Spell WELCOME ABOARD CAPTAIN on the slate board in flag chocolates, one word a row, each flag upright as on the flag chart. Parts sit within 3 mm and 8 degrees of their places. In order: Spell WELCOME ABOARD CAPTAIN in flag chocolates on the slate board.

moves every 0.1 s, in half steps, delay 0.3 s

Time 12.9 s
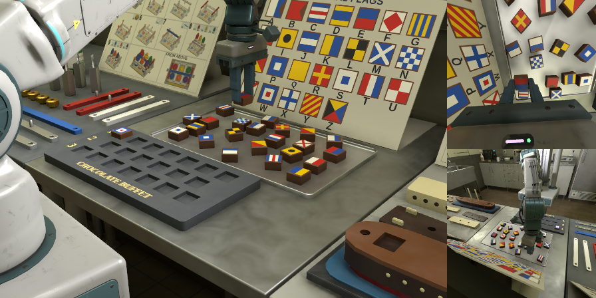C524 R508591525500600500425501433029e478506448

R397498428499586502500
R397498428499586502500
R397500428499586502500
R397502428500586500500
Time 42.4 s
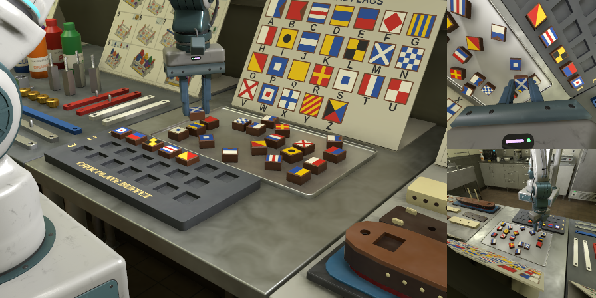C524 R485589495500600501401500485029e464475433

R516506385497580500500
R514510401498568499500
R510516423500552500500
R506516455500530500500
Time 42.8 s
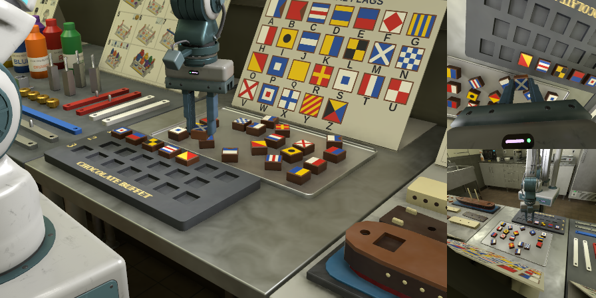C524 R488589471500600501409500542029e460465422

R503514482499514502500
R500510497
R500506500
R500502500
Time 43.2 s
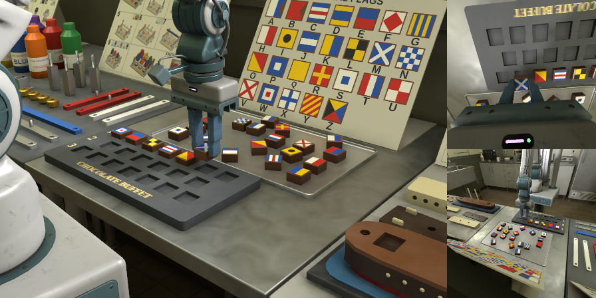C524 R490592457500600500427500568029e459462417

hold
hold
hold
hold
R500510500
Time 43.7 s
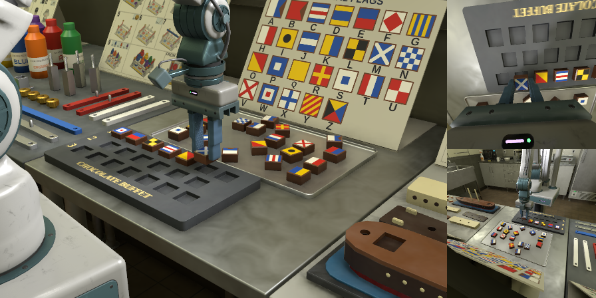C524 R490593457499600500427500569029e460462418

R500518500501498498500
R500524500
R500522500
R500518500
R500512500
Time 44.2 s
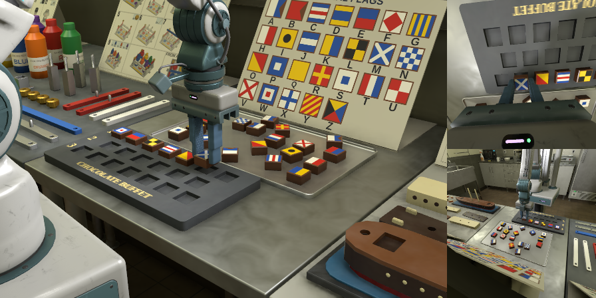C524 R490596457500600500427500568029e461463419

hold
hold
hold
R500500500500500500510
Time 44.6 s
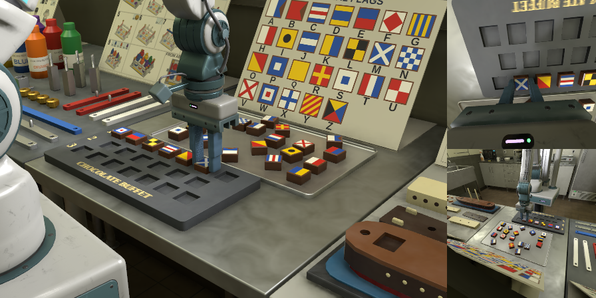C524 R490599457500600500427500568029e462465421

R500500500500500500509
hold
hold
R500494500
R500486500
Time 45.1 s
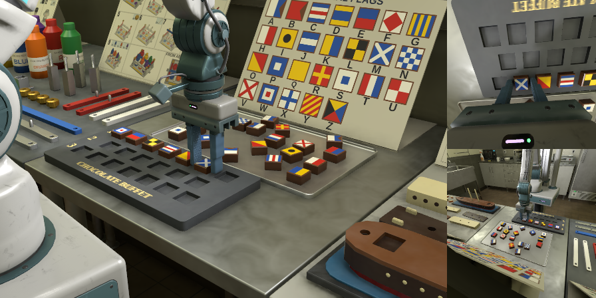C524 R490599457500600500427500568038e462465421

R503476500
R504470501
R524468505
R555474513
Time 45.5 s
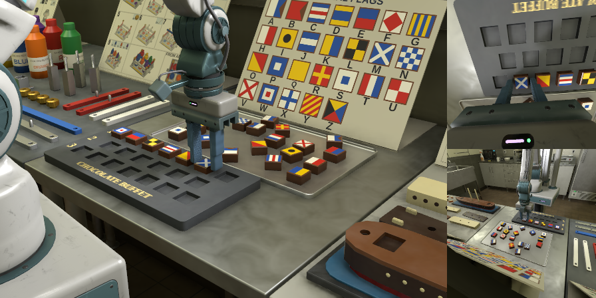C524 R490597458500600500427500568038e462465421

R590484523499502502500
R617494530
R631498535500504500500
R635500536
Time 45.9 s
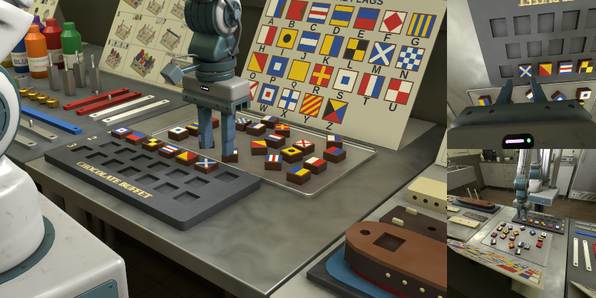C524 R497592459500600500427500568038e462463418

R635502536
R635506533500502497500
R622510531
R601516525500502500500
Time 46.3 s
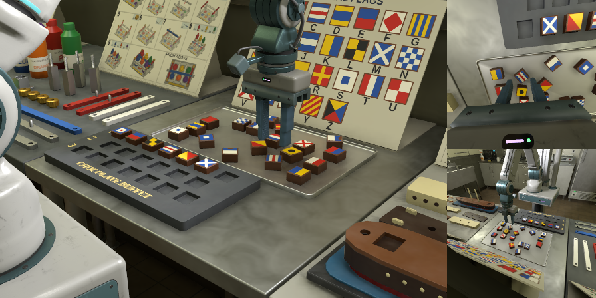C524 R523591466499600500428500570038e474472421

R568518519
R536518509501502498500
R509512504
hold
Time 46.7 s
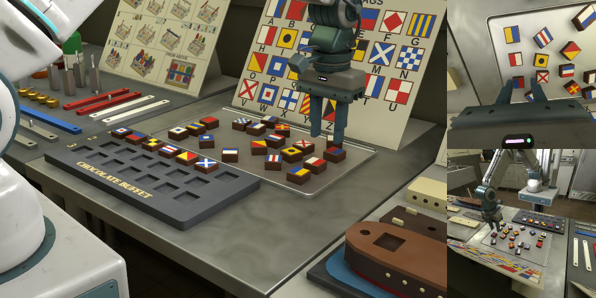C524 R546593472499600499429500571038e488486425

R500502500
hold
hold
hold
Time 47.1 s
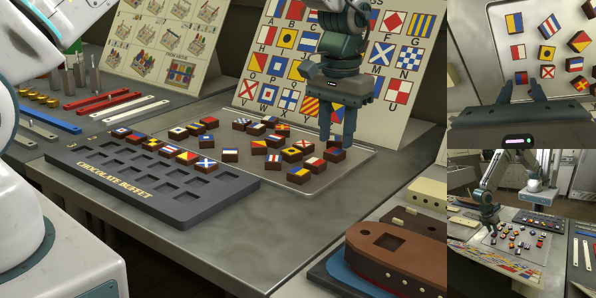C524 R549596473500600500430500571038e490490426

R498512499
R498524499
R500530500
R500524500
R500514500
hold
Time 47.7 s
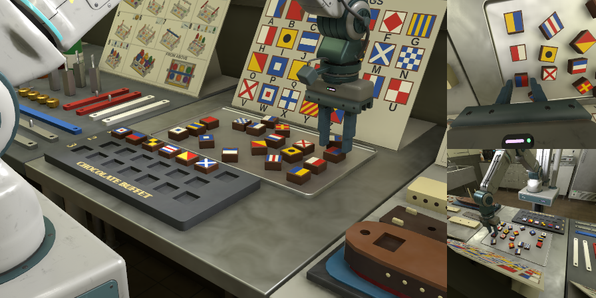C524 R548599473500600500430500571038e491491427

hold
R500500500500500500462
hold
hold
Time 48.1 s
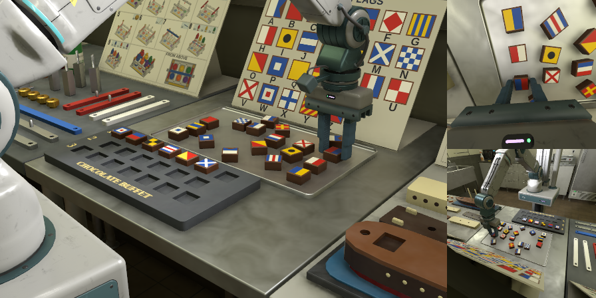C524 R549601473500600500430500571038e492493427

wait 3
R500486500
R500470500
R498452499500498500500
R492448497500492500500
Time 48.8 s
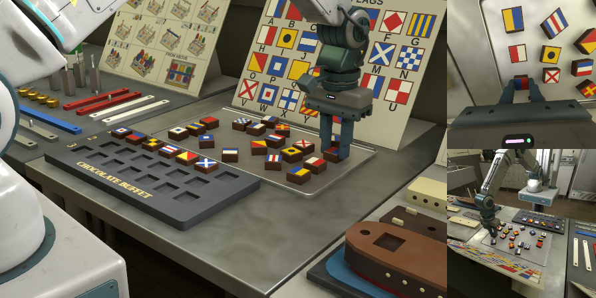C524 R548601473500600500430500571029e492493427

R472454487500476500500
R451466476499456502500
R428480466499434502500
R414492461499420502500
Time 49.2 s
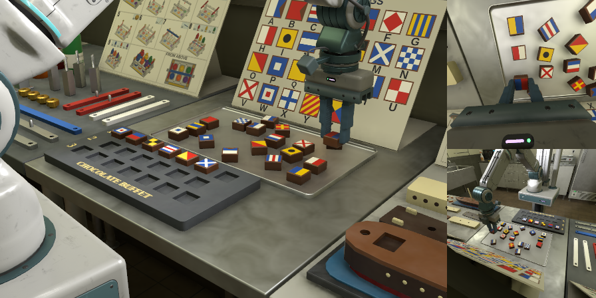C524 R548592472500600500427500568029e490489426

R407500458500416500500
R406500455500414500500
R406500455500414500500
R406500455499414502500
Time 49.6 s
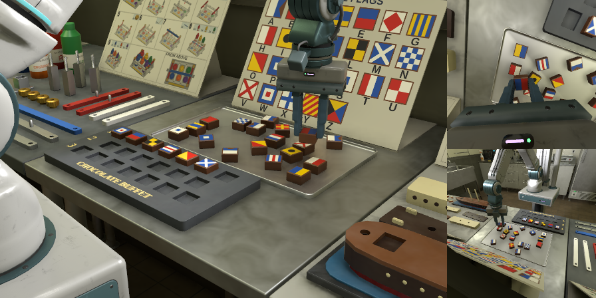C524 R533589465500600500404500527029e484477418

R405502457499414502500
R408506459499416502500
R422512464500428500500
R439516472500446500500
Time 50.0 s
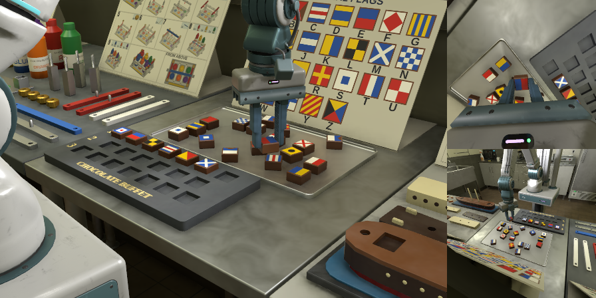C524 R514589456500600500405500468029e478467409

R465516484499468502500
R485514494499486502500
R498510499
R501506498
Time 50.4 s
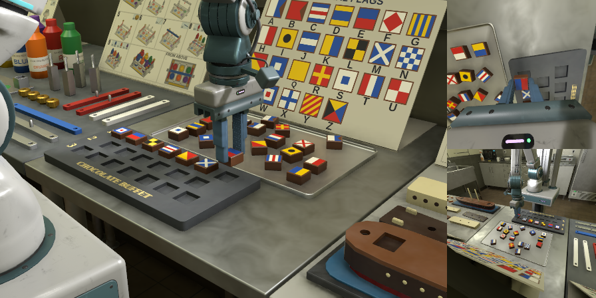C524 R499592450500600500430501429029e474462404

R500502500
hold
hold
hold
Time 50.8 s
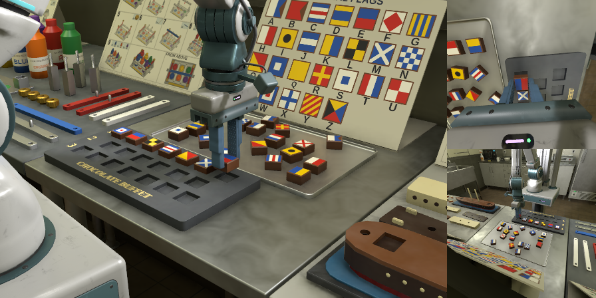C524 R498593449500600500432500427029e475463404

R500508500
R500518500
R500526500
R500524500
R500518500
R501510498
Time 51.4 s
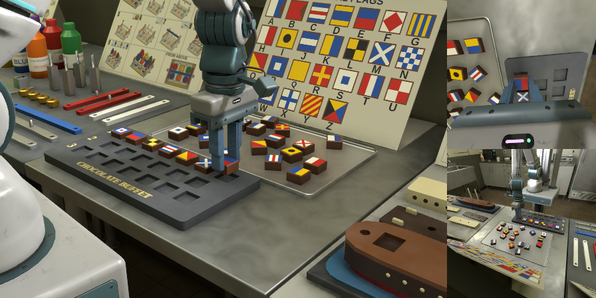C524 R498595449500600500432500427029e476464406

hold
R500502500
hold
hold
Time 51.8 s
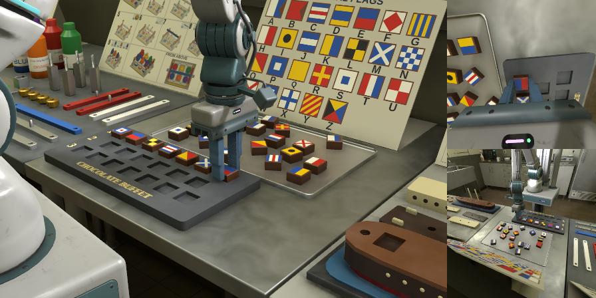C524 R498599449500600500432500427029e478466408

R500502500500500500510
R500502500500500500509
hold
hold
R500494500
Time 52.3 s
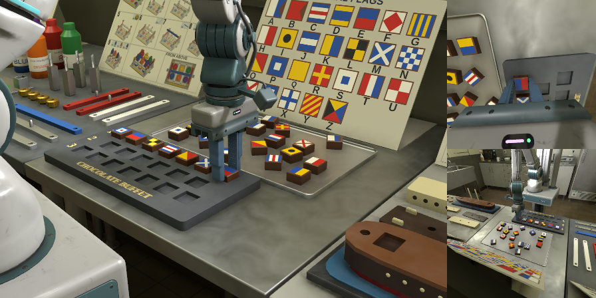C524 R498599449500600500432500427039e478466408

R500484500
R502474501
R502468504
R509468522500498500500
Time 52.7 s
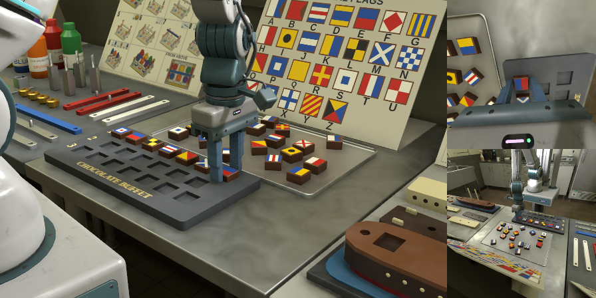C524 R498599449500600500432500427038e478466408

R517474550500494500500
R529484582500490500500
R538494606500486500500
R545500621500484500500
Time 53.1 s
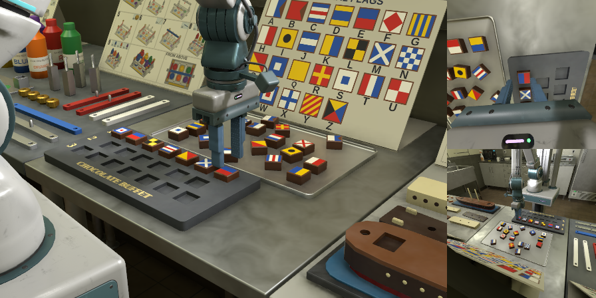C524 R499592452500600500432500426038e476464405

R546500626500484500500e529562569
R546500626501484498500
R544500625501484498500
R545504623501484498500
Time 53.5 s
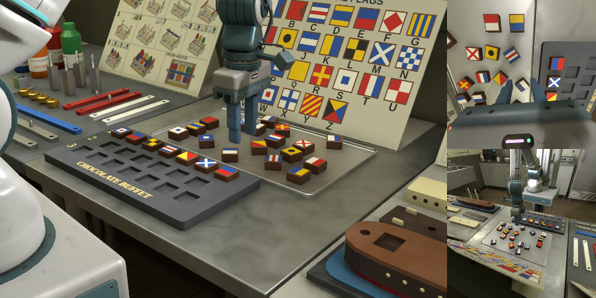C524 R507591474500600500440500420038e481471413

R545508623501484498500
R541512613501486498500
R534514595501488498500
R524516565501492498500
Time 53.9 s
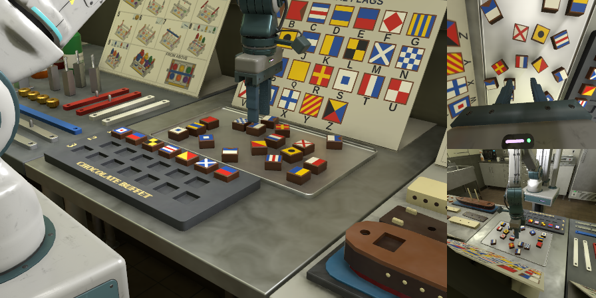C524 R517591499500600500449500414038e486486428

R513516532
R504512508
R502508501
hold
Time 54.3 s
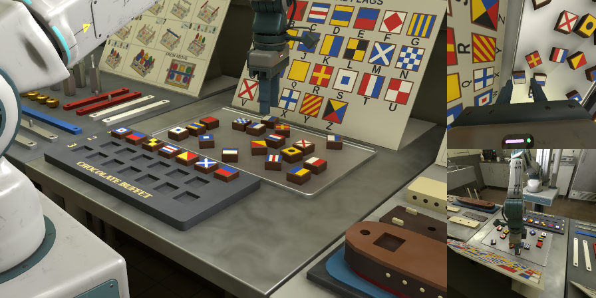C524 R523594516500600500456500410038e487506440

R500502500
hold
hold
hold
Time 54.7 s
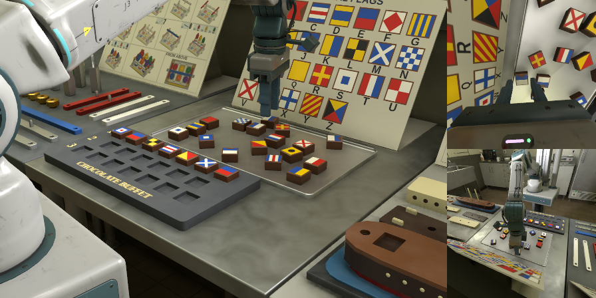C524 R523596516500600500455500410038e487508441

R500512500
R501522498
R501528498
R500524500
R498514499
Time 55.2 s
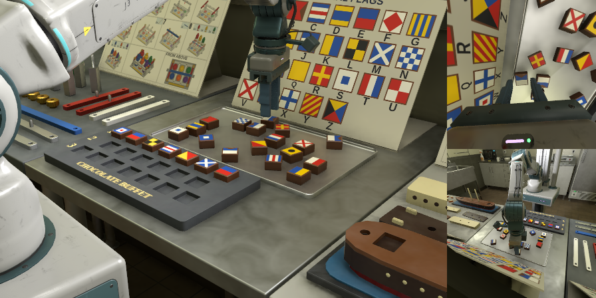C524 R523596516500600500455500410038e488508441

hold
hold
R500500500500500500462
hold
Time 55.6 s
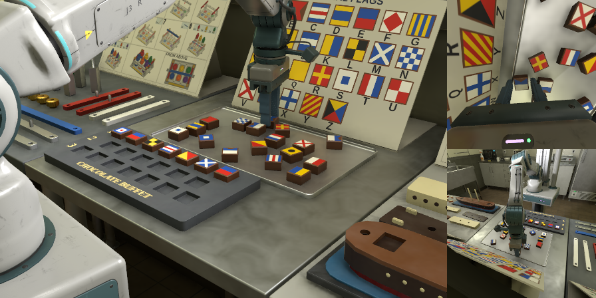C524 R523601516500600500455500410038e488510442

R500500500
hold
hold
hold
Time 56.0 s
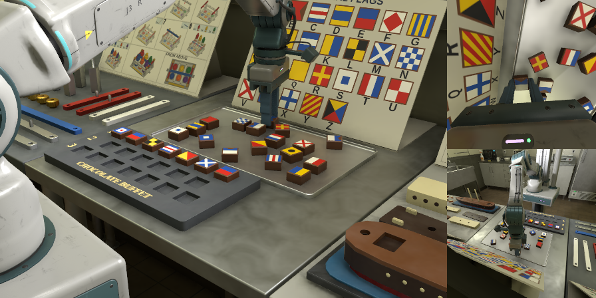C524 R523601516500600500455500410029e488510442

R500486500
R500470500
R498454499
R491450496
R465456486500504500500
R433466473499506502500
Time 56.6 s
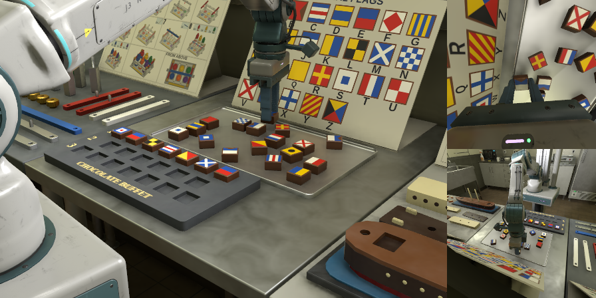C524 R523597516500600500455500410029e488509442

R402480461499510502500
R385492454500512500500
R377498451500514500500
R375498450499514502500
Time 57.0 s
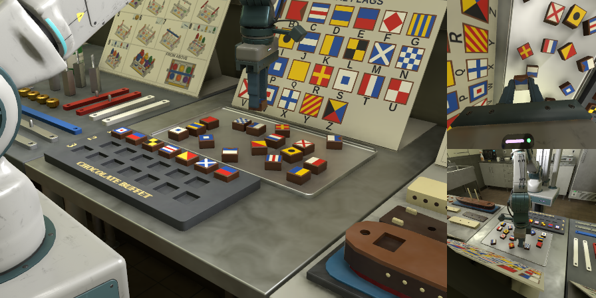C524 R514589512500600500453500412029e485498438

R375498449499514502500
R374500451499512502500
R374500451499512502500
R374500451499514502500
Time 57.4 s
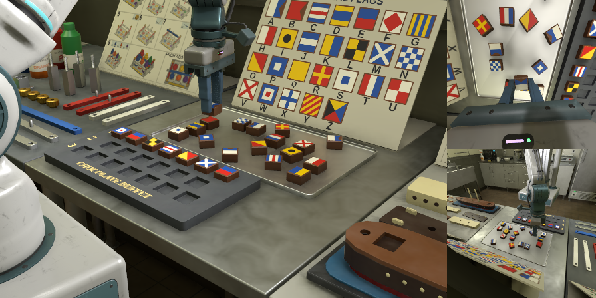C524 R489589503501600500445500417029e474482433

R375502449500514500500
R379506452500512500500
R397512458499510502500
R420516467499508502500
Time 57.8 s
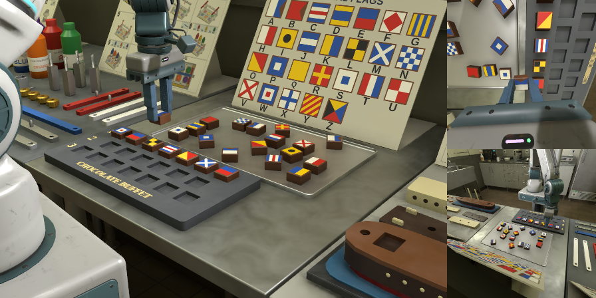C524 R464589493500600500437500422029e462471430

R454516481
R480514493
R497510498
R500506500
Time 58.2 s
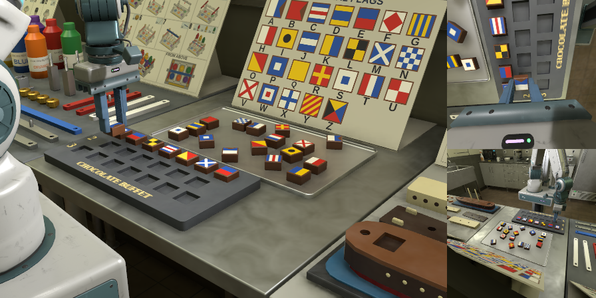C524 R444592485501600500432500426029e450466429

hold
hold
hold
R500508500
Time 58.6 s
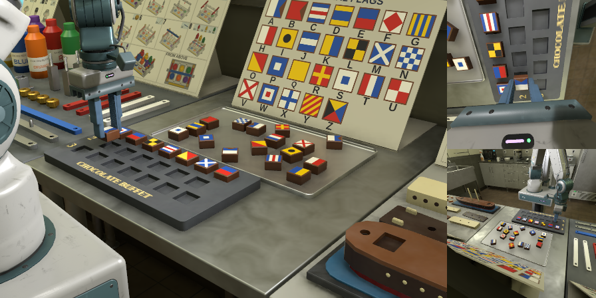C524 R443594485500600500432500427029e449467430

R500518500
R500524500
R500524500
R500518500
R500510500
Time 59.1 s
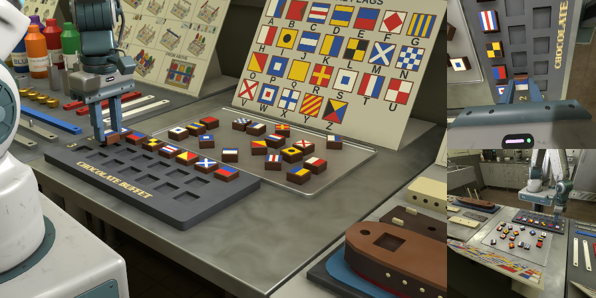C524 R443596485500600500432500426029e449468431

R500504500
hold
R501500498500502500500
hold
